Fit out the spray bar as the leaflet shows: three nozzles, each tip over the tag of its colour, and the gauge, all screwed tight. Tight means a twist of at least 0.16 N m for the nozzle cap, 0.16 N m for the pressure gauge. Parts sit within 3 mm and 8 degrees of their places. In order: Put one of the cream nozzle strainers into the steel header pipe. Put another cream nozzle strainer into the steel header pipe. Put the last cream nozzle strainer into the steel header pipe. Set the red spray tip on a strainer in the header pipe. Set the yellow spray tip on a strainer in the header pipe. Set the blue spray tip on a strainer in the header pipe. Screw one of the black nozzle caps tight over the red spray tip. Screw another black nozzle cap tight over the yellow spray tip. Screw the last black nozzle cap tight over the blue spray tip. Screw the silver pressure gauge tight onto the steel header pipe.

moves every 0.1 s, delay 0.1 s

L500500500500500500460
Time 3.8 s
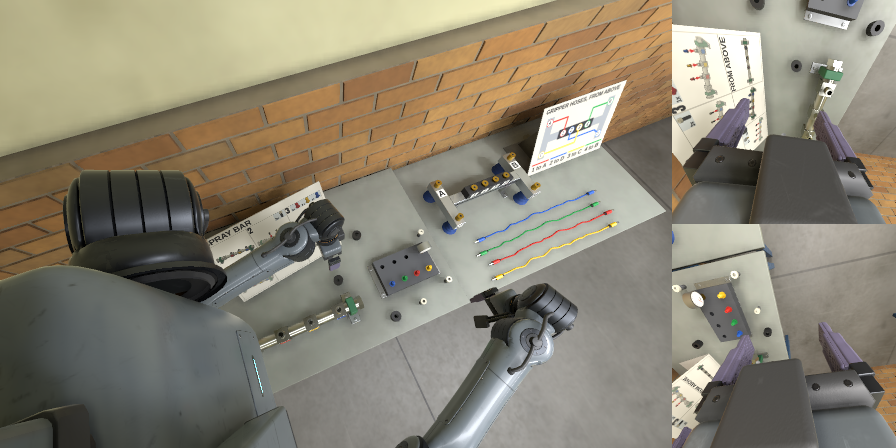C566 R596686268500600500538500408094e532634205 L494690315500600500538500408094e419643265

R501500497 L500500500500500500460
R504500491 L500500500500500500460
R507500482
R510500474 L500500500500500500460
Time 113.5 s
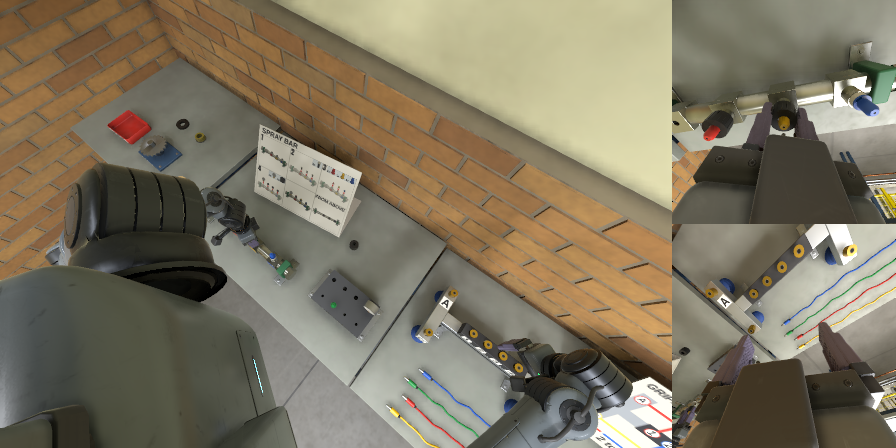C567 R609688238500600500540500408094e535642187 L425739334500600500540500408034e388626282

L501501500500555501500
L501501499500555501500
L501501499500556500500
L501501499500556500500
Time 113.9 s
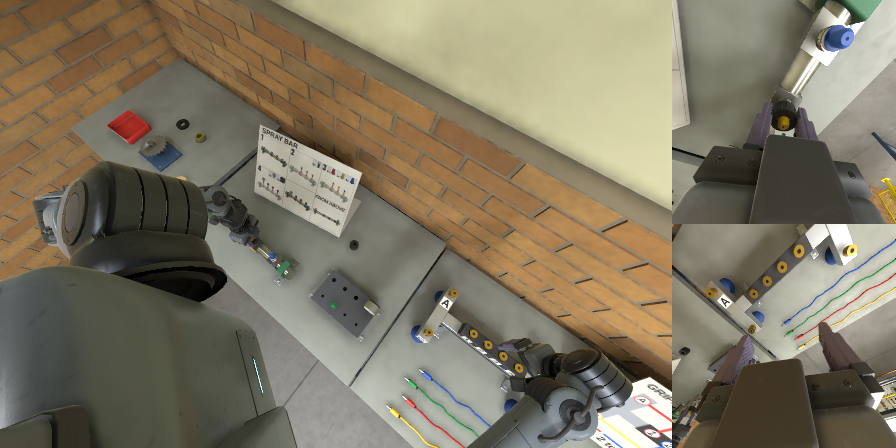C567 R609688238500600500540500408094e535642187 L425739334500600500457500410034e383616298

L501501499500555500500e505483534
L501501499500555500500
L501501499500555500500
L501501499500556501500
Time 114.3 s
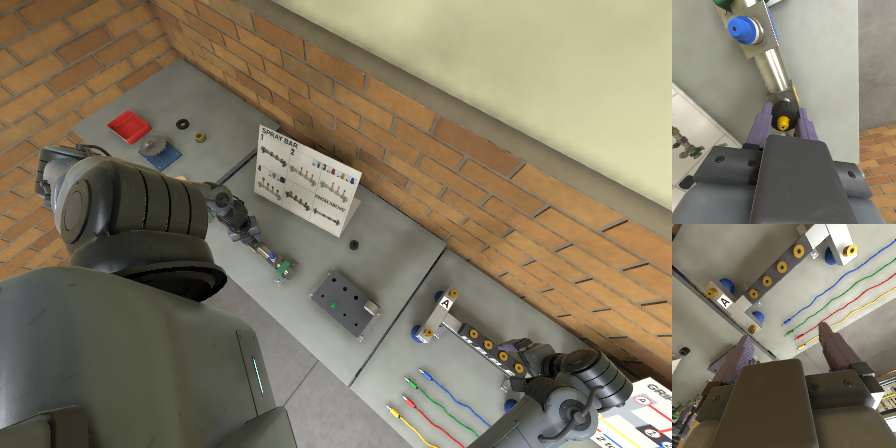C566 R607686239500600500538500408094e531641191 L425737340500600500403500476034e384606321

L501501499500556500500e515488529
L501501499500555500500
L501501499500555501500
L501501499500555501500
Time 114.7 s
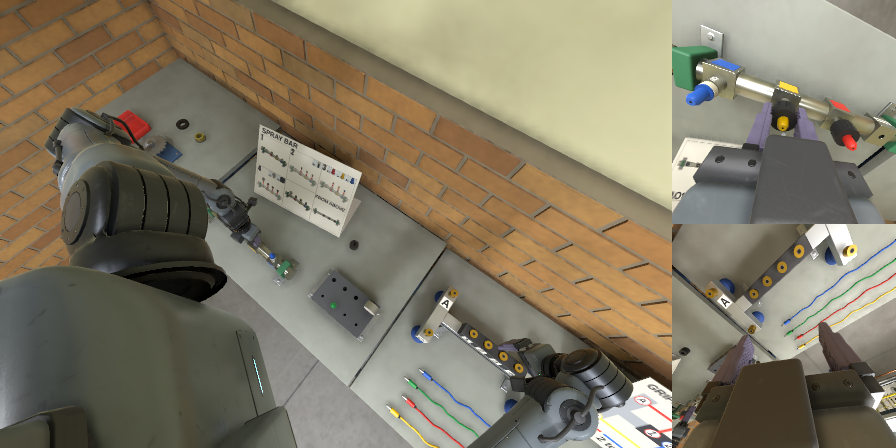C566 R607686239500600500538500408094e531641191 L425737340500600500419500559034e391599334

L501501499500553500500e515495516
L501501499500545500500
L501501499500533500514
L501501499500518500513
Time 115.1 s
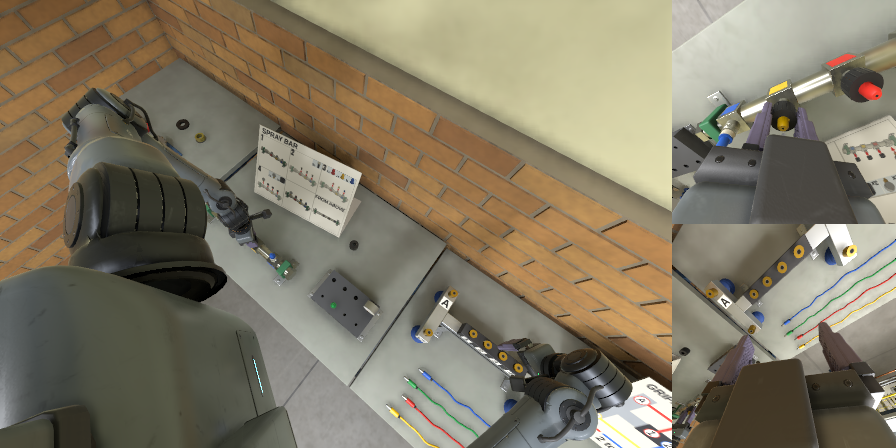C567 R609689238500600500540500408094e535642187 L425739334500600500477500597034e397598336

hold
hold
L500501500
hold
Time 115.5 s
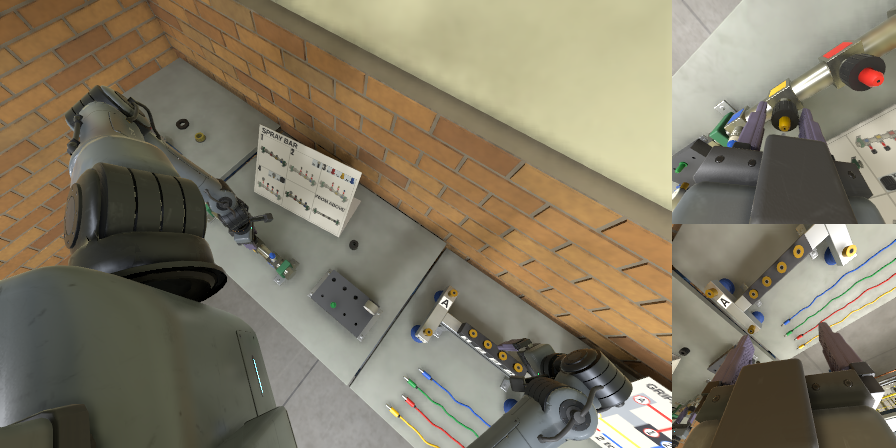C567 R609688238500600500540500408094e535642187 L425739333500600500487500599047e398598337

hold
hold
L500500500500487500500
L500500500500473500500
L500500500500460500500e488505488
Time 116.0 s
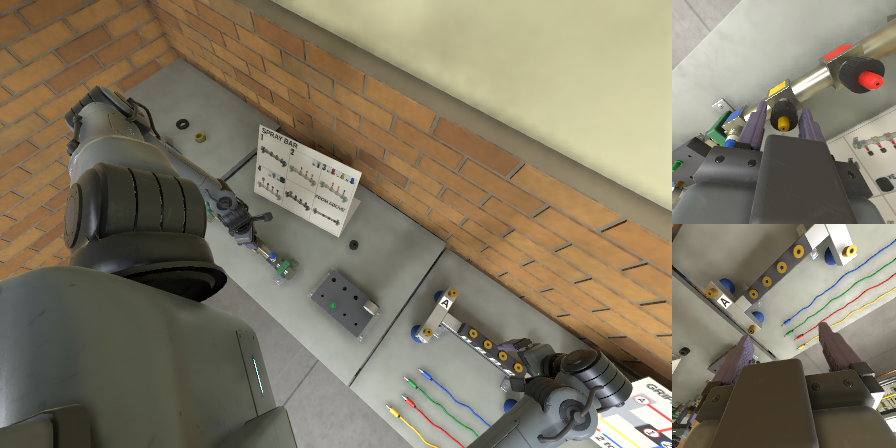C567 R609688238500600500540500408094e535642187 L425739334500600500473500596047e397599336

L500500500500451500500
L499500499500447501500
L500500501500446500500e484510477
L500500501500446500500
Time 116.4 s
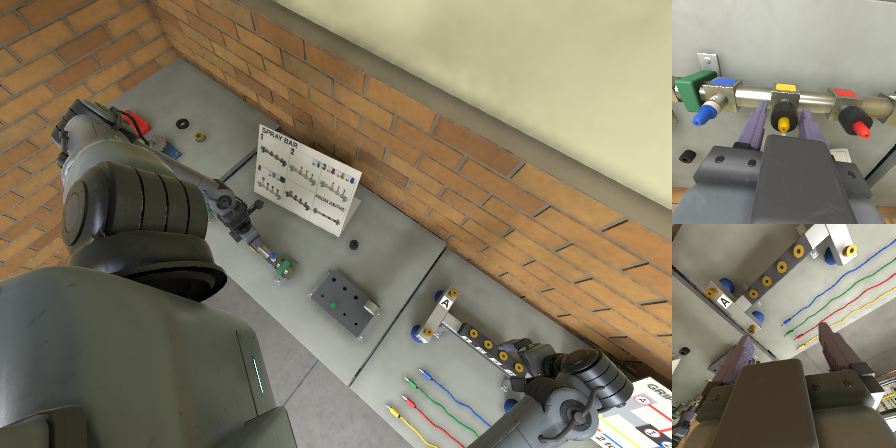C566 R607686239500600500538500408094e531640191 L425737339500600500416500554047e391600334

L499500499500446500500
L501501500500446500500
L501501500500446500500e488518466
L501500500500446500500
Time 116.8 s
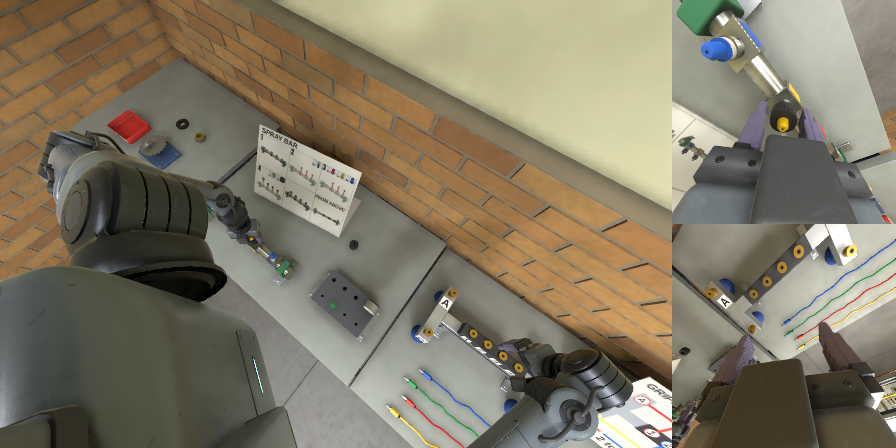C566 R607686239500600500538500408094e531641191 L425737340500600500404500473047e384606320

L500500499500447500500
L500500501500447501500
L500500500500446501500
L500501500500446500500
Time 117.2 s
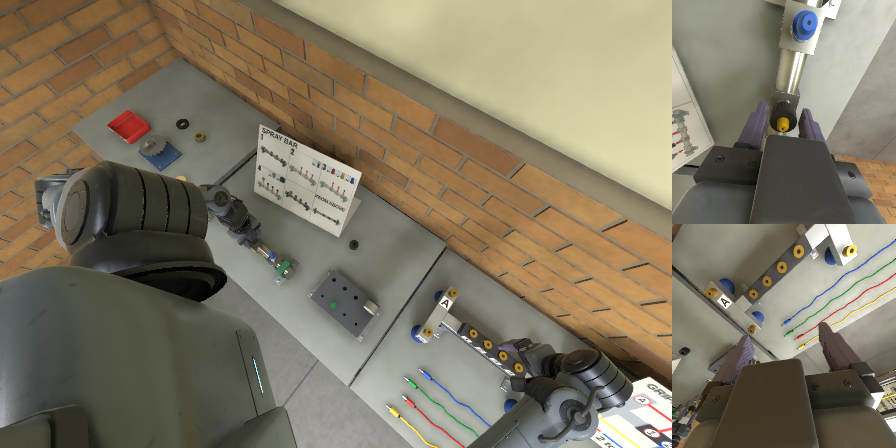C566 R607686239500600500538500408094e531641191 L425737340500600500446500416047e382612309

L500501500500447500500e507522463
L501500500500447500500
L501500500500446500500
L500500500500446500500
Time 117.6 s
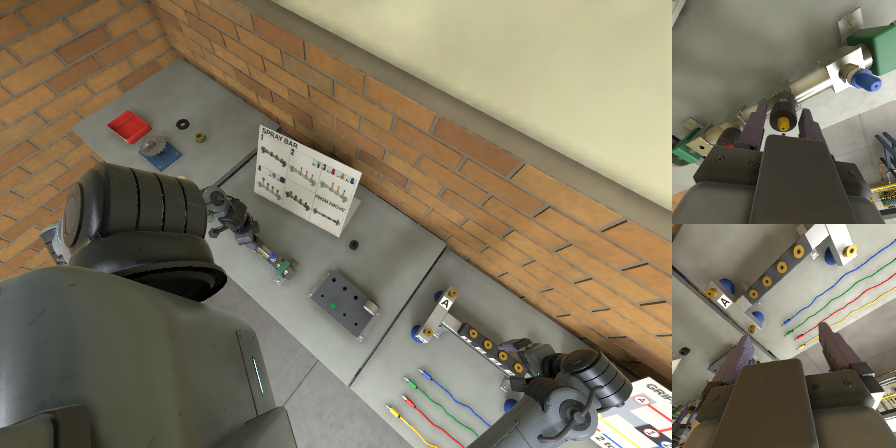C567 R609688238500600500540500408094e535642187 L425739334500600500529500404047e386624286

L500500500500446500500
L500501500500447501500
L500501500500447501500
L500500501501446500500
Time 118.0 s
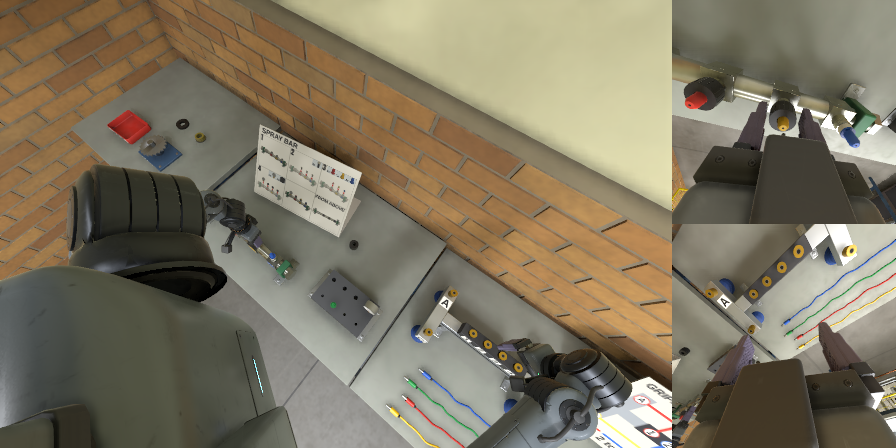C567 R609689238500600500540500408094e535642187 L425739334500600500590500457047e395633273

L500500500500446500500
L500500500500447500500
L501500501500449501500
L500500500500457501500
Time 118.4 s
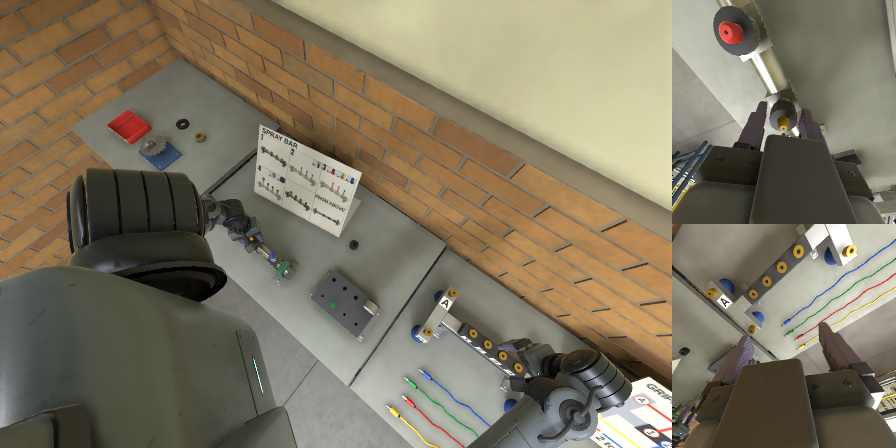C567 R609688238500600500540500408094e535642187 L425739334501600500592500539047e409642262

L500500500501468500479
L499500500500483500500
L500500500500495500500
hold
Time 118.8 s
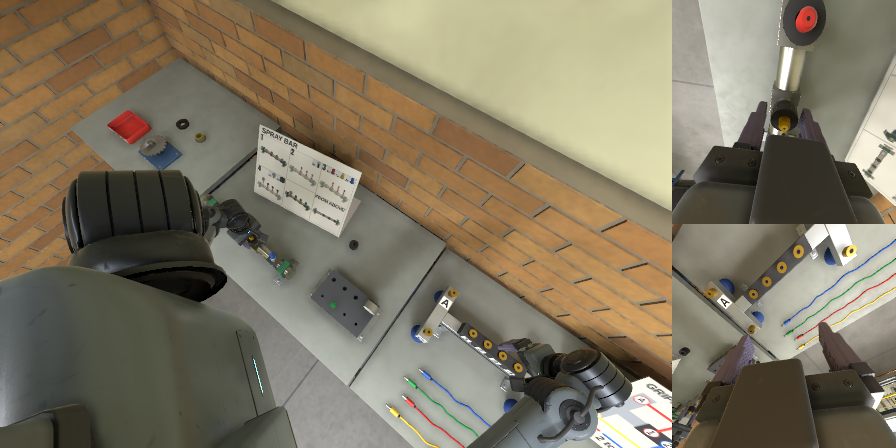C567 R609688238500600500540500408094e535642187 L425739333500600500563500578043e419646258

hold
hold
hold
L500500500500500500490
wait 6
L500500500500513500500
